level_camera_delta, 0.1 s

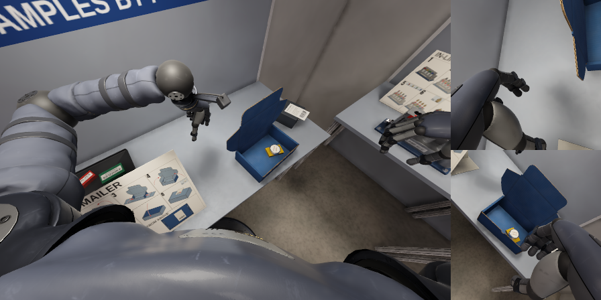R 416 312 177, 0 100 0, -77 0 63, 40, tips 15 19 124, 21 74 125, 4 74 125, -12 75 122, -27 77 109. L -88 404 328, -14 96 -22, -26 -26 -93, 77, tips 15 -1 124, 24 -92 125, 7 -93 125, -10 -40 66, -21 -39 59. Base. Camera 669, 0 86 52, 100 0 0

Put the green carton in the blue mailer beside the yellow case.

R500500500500500500499t499500500i500500500m500499500r500501499 L451522512498485503499t500500500i500500500m500500500r500500500l500500500 B500500500
